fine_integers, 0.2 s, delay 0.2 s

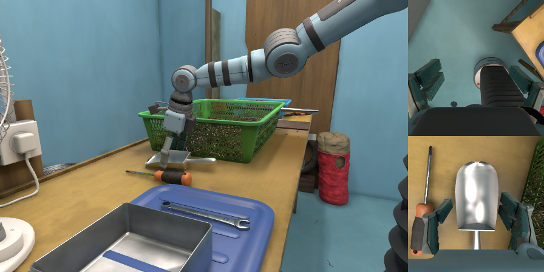R 413 -609 35, 14 -27 -95, -59 -80 14, 89. L 552 212 200, 0 0 -100, 0 -100 0, 120. Camera 571 84 269, -34 -91 -24, -93 36 -1
41261,-60949,3487,27706,-8772,3246,8938,55210,21185,19957,-31408,9,4,12000

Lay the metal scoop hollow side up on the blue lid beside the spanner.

41304,-60993,3480,27713,-8777,3244,6389,55212,21167,19963,-31409,9,3,12000
